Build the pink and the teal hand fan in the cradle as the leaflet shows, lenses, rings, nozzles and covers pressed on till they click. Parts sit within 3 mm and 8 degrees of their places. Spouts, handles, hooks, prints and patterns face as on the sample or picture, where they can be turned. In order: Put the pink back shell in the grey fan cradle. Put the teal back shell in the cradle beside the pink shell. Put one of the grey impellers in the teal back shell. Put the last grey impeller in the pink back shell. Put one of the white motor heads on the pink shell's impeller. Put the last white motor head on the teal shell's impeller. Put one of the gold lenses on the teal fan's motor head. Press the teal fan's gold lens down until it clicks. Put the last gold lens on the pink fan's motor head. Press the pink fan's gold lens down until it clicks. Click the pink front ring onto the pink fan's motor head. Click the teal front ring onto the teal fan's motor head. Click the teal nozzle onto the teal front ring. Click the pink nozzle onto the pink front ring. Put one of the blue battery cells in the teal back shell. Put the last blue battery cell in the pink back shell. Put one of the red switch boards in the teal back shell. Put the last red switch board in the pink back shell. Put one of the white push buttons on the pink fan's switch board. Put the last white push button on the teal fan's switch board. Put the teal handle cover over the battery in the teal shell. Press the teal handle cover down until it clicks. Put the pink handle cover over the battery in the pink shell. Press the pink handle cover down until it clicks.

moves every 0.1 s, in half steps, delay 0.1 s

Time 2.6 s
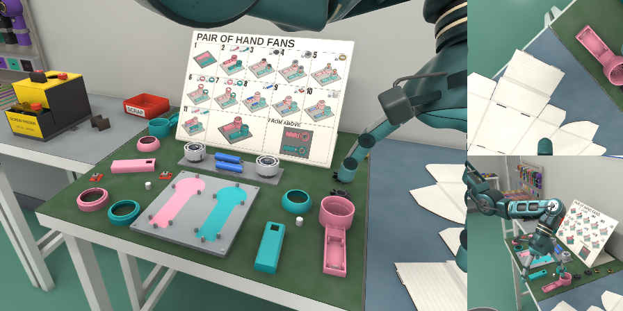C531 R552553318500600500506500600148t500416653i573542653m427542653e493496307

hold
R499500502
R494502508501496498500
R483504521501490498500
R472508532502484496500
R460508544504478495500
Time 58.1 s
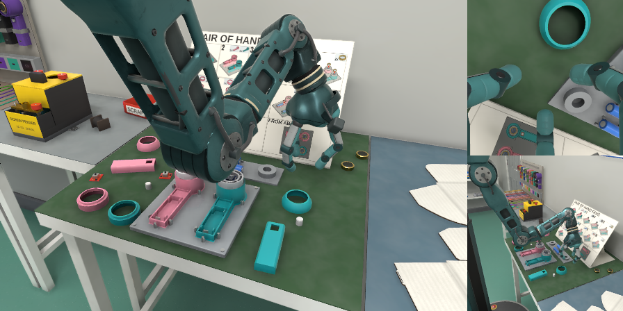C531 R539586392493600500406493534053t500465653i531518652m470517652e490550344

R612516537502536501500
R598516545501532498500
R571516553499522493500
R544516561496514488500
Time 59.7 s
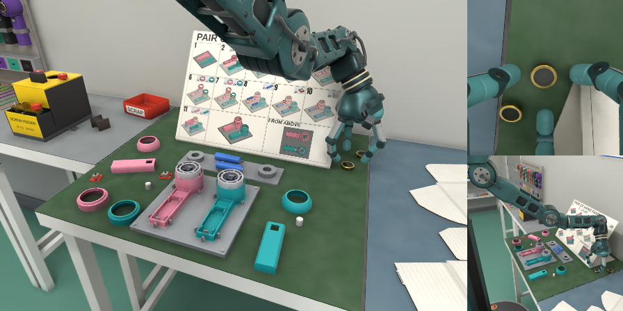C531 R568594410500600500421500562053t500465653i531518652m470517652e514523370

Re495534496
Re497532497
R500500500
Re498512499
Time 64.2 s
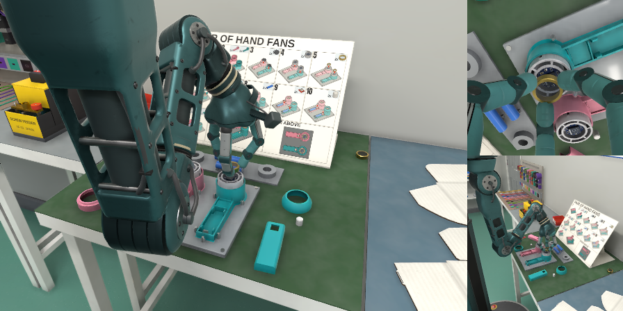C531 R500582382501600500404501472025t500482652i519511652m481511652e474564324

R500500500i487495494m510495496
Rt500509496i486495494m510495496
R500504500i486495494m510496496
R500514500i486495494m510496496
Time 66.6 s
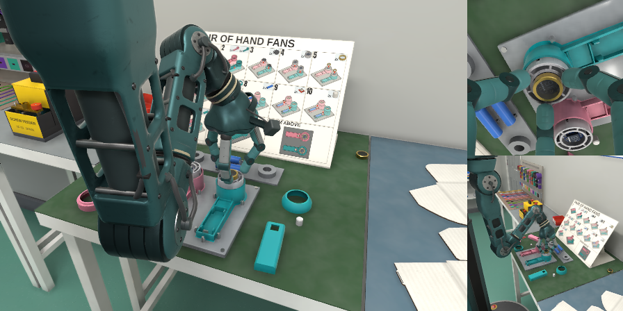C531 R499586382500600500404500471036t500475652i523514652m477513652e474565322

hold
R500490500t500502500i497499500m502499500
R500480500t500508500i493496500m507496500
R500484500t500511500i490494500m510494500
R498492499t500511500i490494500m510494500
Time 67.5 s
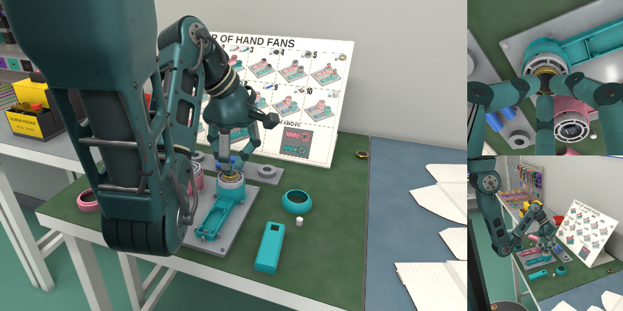C531 R499583382500600500404500471007t500487651i510506650m490506650e474564324

R500510500t500509495i487493492m513493492
R500512500t500499501i500500501m500500501
R500516500m498501502
R500518500
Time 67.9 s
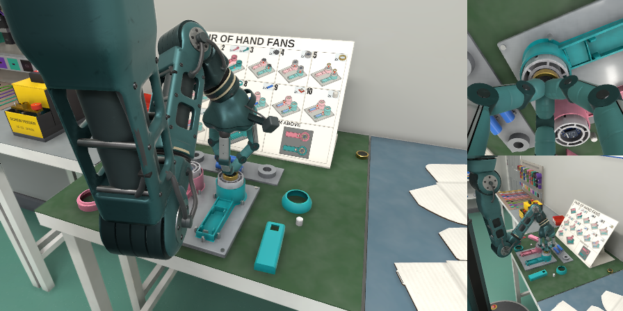C531 R498585381500600500404500471000t500492650i506504649m494504649e474565323

R498524499500500500500t500497501i502501501
R500530500t500502499i495497497m505497497
R500530500t500507497i489494494m511494494
Rt500513494i483490489m517490489
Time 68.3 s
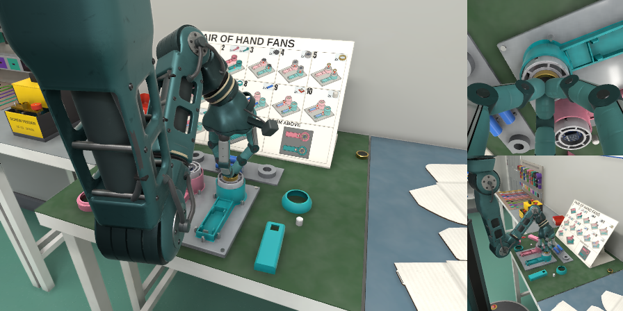C531 R499586381501600502404501471000t500492649i507504649m493504649e473565321

Rt500516490i478487483m522487483
Rt500515491i478488484m522488484
Rt500514492i479488485m521488485
Rt500515492m521488485
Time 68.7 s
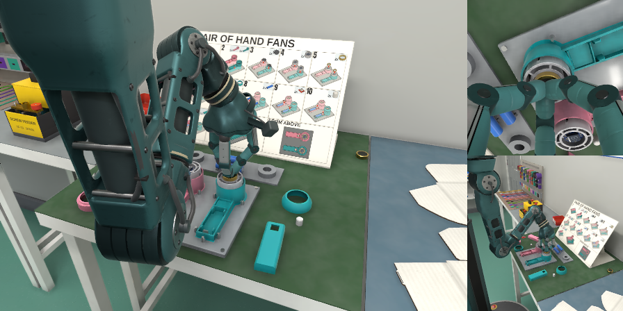C531 R499586382501600502404501471000t500494648i506503648m494503648e473565321

Rt500515491i478487484m522487484
hold
R499522497i479488484m521488484
R499508497t500505497i489493492m511493492
R501490498t500486502i509505501m491505501
R506480500t500474504i523513504m477513504
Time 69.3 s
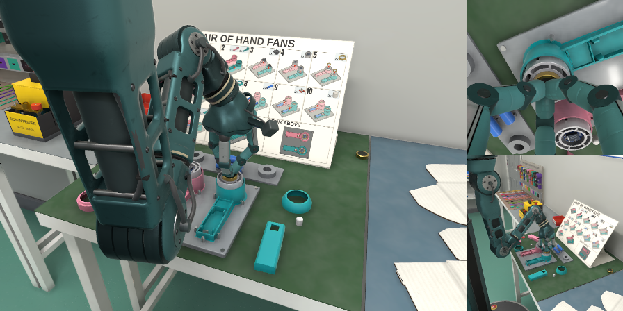C531 R499586382500600501404501471000t500493648i506503649m494503649e474565322

R517474505t500474504i524514504m476514504
R550482514499500502500
R585496524500498504500
R609506534500496504500
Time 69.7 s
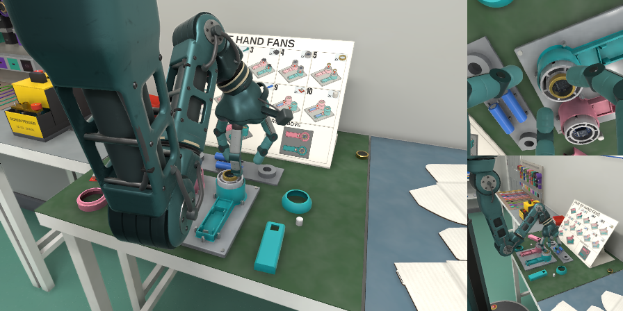C531 R506581384499600500404499471050t500466652i529517652m471517652e475564327

R621512537500498504500
R626514535502498505500
R626512535502496505500
R626512535503496503500
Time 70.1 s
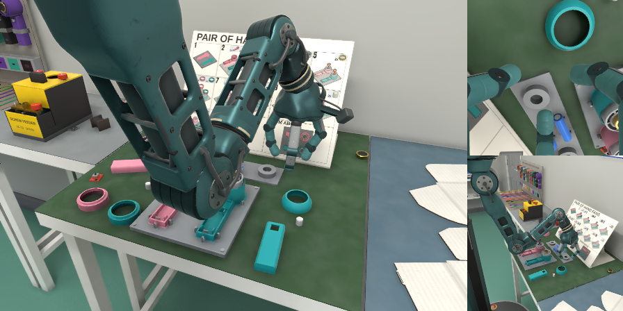C531 R529584391494600500405495469054t500465653i530518653m470518653e486561338

R626514536503496503500
R627514539505494504500
R625514543506492502500
R614514549504492500500
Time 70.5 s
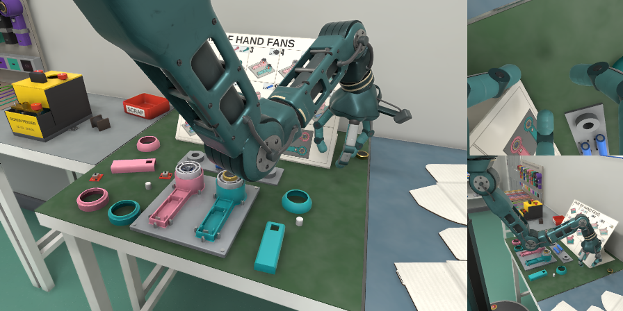C531 R561587399489599502407490464054t500465653i531518653m469518653e504552348

R600516556503490497500
R576516572502484490500
R548518589501478483500
R519518581499480482500
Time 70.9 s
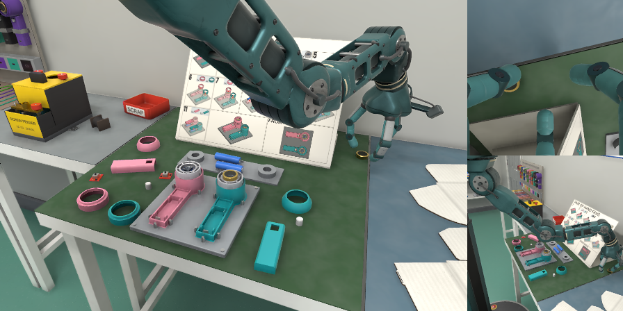C531 R580591413492600502411493455054t500465653i531518653m469518653e520537358

R499520556497486486500
R492514529499492491500
hold
R499500502
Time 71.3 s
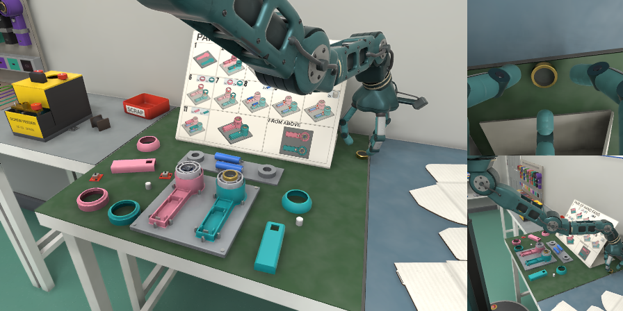C531 R581594423500600500415499448054t500465653i531518653m469518653e521528366

hold
hold
hold
R500510500t500505500i496498500m504498500
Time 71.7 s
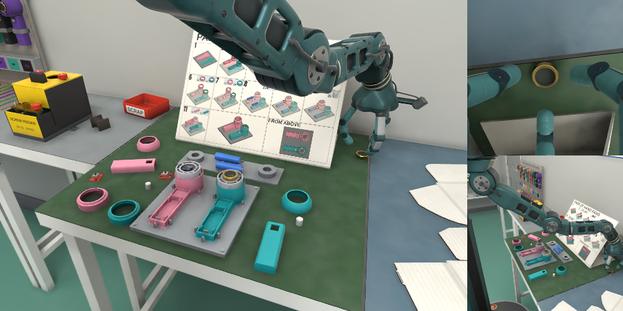C531 R581594423500600500415500447054t500465653i531518653m469518653e521529366

R500520500
R500522500t500505500i496497500m504497500
R500520500t500505500i496497500m505497500
R500516500t500505500i496497500
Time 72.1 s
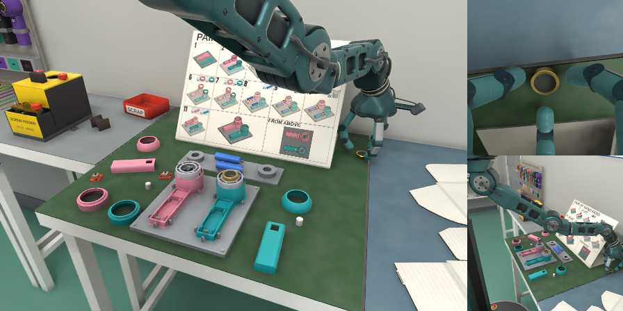C531 R581598423500600500415500448044t500470653i527515653m473515653e521528367

R500512500t500505500i496497500m505497500
R502508501t500505500i495497500m505497500
R500506500t500505500i495497500m505497500
Rt500505500i495497500m505497500
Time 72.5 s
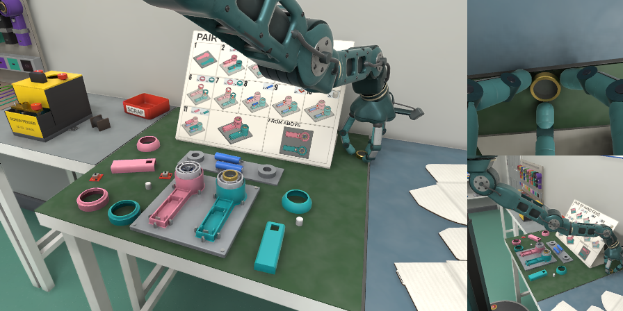C531 R581600423500600500415500447032t500477653i521512653m479512653e522526368

Rt500505500i495497500m505497500
R500502500t500502499i498499499m502499499
Rt500505498i494496497m506496497
Rt500508496i490494494m510494494
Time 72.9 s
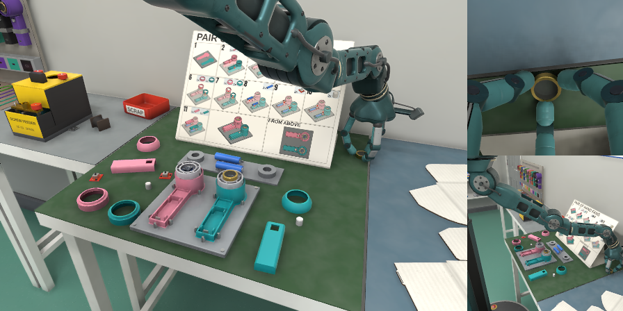C531 R581600423500600500415500447027t500479653i520511653m481511653e522526368

R500500500t500509496i488493494m512493494
R500490496
R498478488501500503500i489494495m511494495
R494472467505500509500
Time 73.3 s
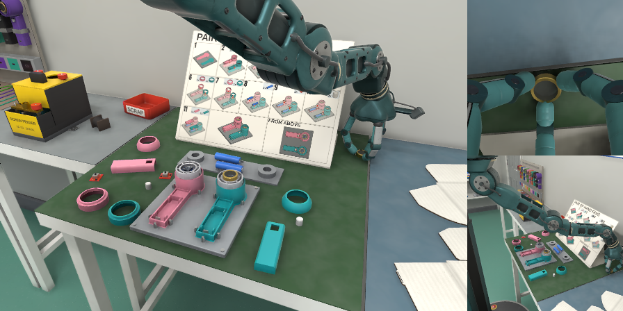C531 R581599423500600500415500448025t500480652i519511652m482511652e522527367

R488472445508502516500
R468474435510502517500
R439474438507500514500
R412478445504500510500
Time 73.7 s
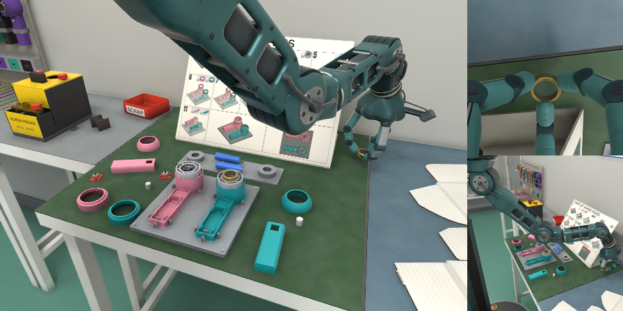C531 R576593411490599507415495448025t500480652i519511652m482511652e518539356

R389480459500500504500
R374484470496500500500
R367486476493498497500
R368486480493498495500
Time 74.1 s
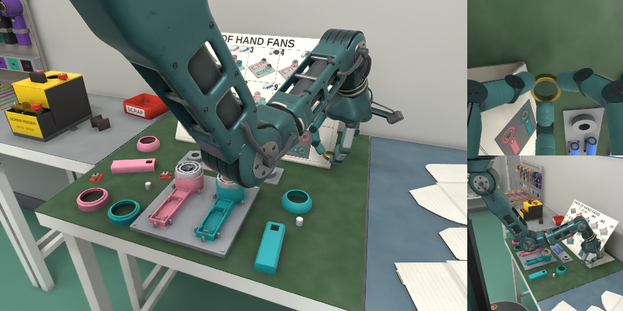C531 R551588402489599507415494448025t500480652i519511652m482511652e503554346

R365486481493496495500
R365486481495496496500
R365486481496496494500
R367486482496496494500
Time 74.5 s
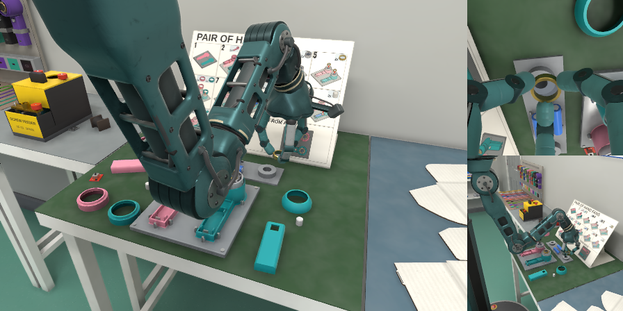C531 R522585398494600503416496446025t500480652i519511652m482511652e486561338

R368486480495494496500
R368488480497494497500
R369488481499494497500
R380492481499494497500
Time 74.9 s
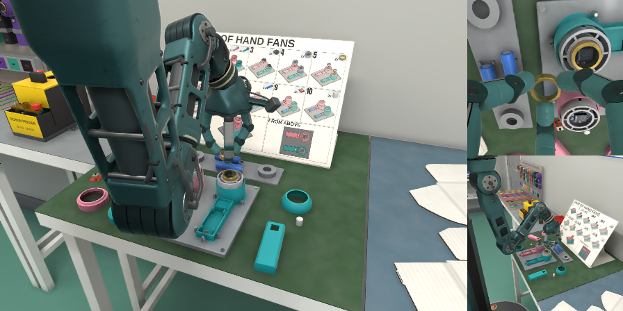C531 R493582393498600501418499442025t500480652i519511652m482511652e475564330

R413500486499496497500
R447506493498498499500
R475506498
hold
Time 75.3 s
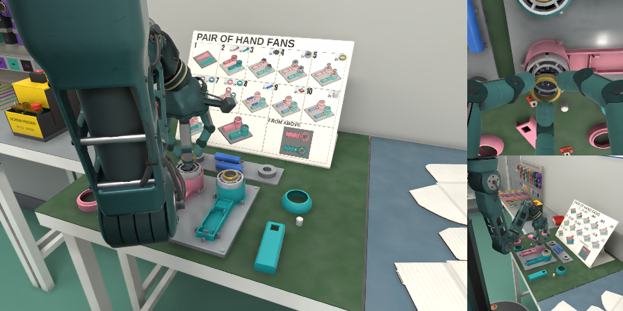C531 R476582390500600500420500440025t500480652i519511652m482511652e471564327

hold
hold
R500502500
hold
Re500492494
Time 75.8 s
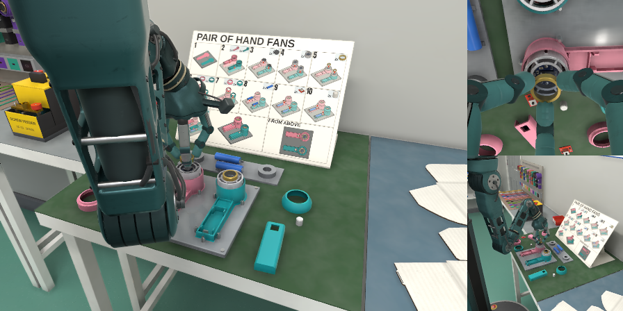C531 R476582390500600500420500440025t500480652i519511652m482511652e471564327

Re502486490
Re502482486
Re502478484
Re502474484
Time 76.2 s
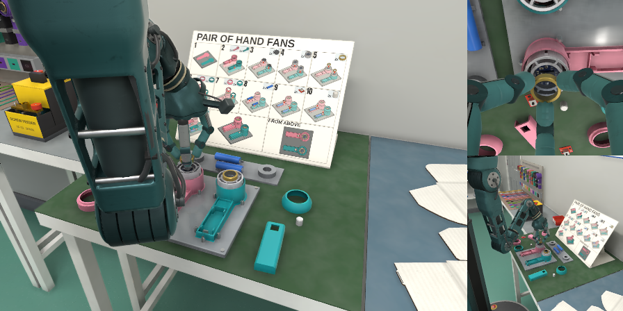C531 R476582390500600500420500440025t500480652i519511652m482511652e471562326

Re503472482
R500502500e504468480
Re504464480
Re504462480
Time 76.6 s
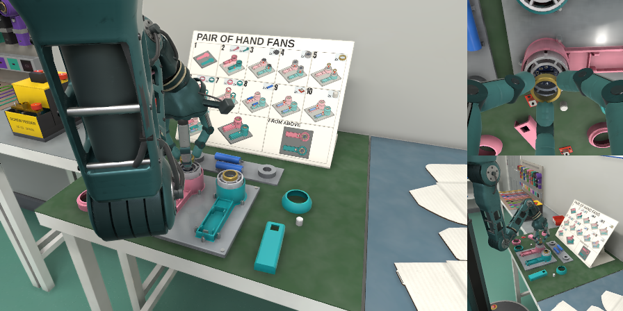C531 R476582390500600500420500440025t500480652i519511652m482511652e472555322

Re503460482
Re502460484
Re502460484
Re502460486
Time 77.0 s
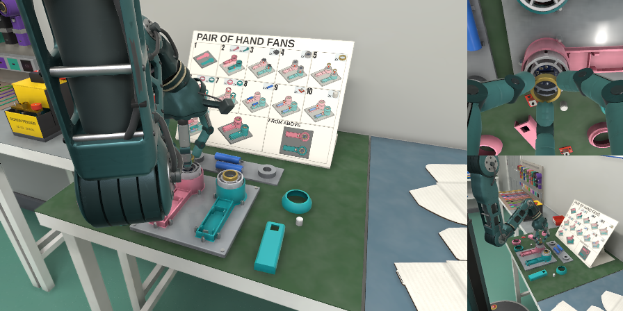C531 R476582390500600500420500440025t500480652i519511652m482511652e472546318

Re503460488
Re502460490
Re501460492
Re501460492
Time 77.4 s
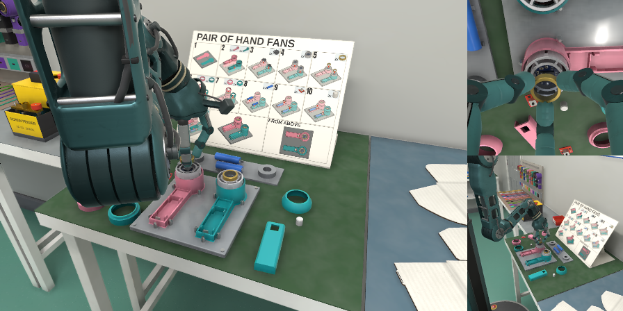C531 R476582390500600500420500440025t500480652i519511652m482511652e473538316

Re500460494
Re502464496
R500498500e501472498
Re501478498
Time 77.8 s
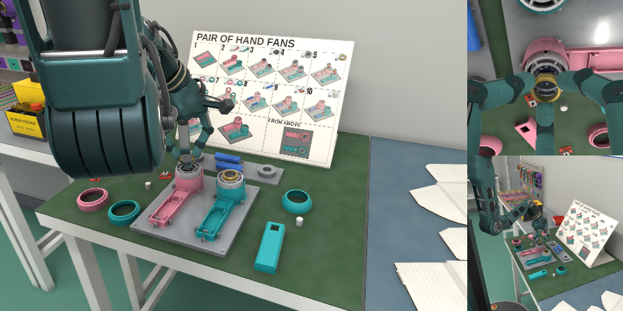C531 R476583390500600500420500440025t500480652i519511652m482511652e473529315

Re501482498
hold
R500498500e500492500
hold
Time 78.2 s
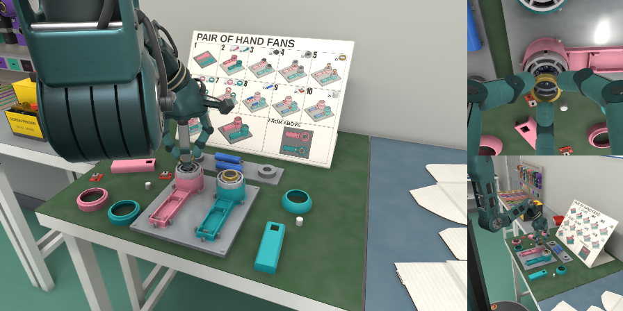C531 R476583390500600500420500440025t500480652i519511652m482511652e473525314

hold
hold
hold
R501508498
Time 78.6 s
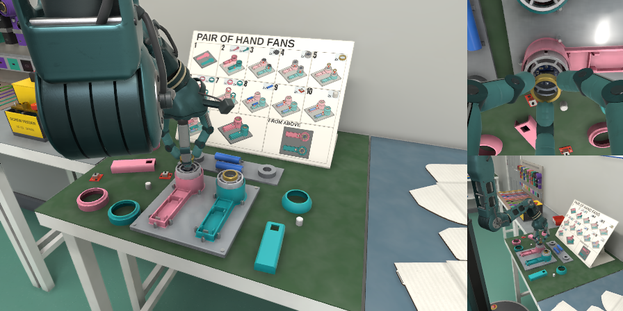C531 R476582390500600500420500440025t500480652i519511652m482511652e473524314

R501516498503500499500
R501516498
R500510500
R500508500
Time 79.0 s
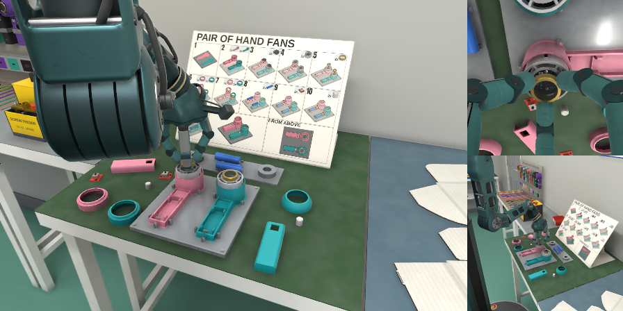C531 R476585390500600501420501440025t500480652i519511652m482511652e473524314

hold
hold
R500500500
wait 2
Rt500505498i495497498m505497498
Rt500501500i499500500m501500500
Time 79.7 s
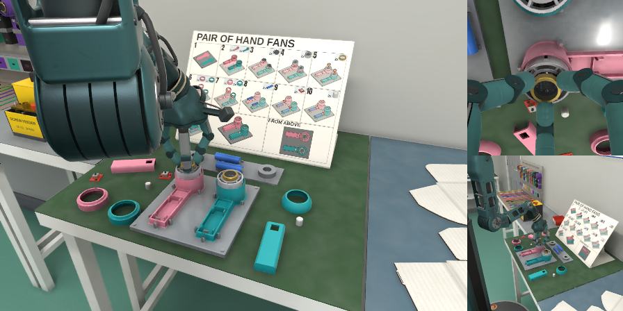C531 R476586390500600501420501440025t500480652i519511652m482511652e473524314

R500498500t500499500i501500500m499500500
Rt500498500i501501500m499501500
Rt500498500i502501500m498501500
Rt500497500i502501500m498501500
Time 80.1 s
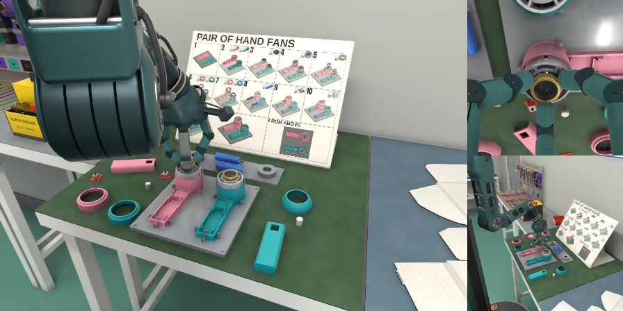C531 R476586390500600501420501440029t500478653i520512652m480512653e473524314

Ri503501500m498501500
hold
hold
hold
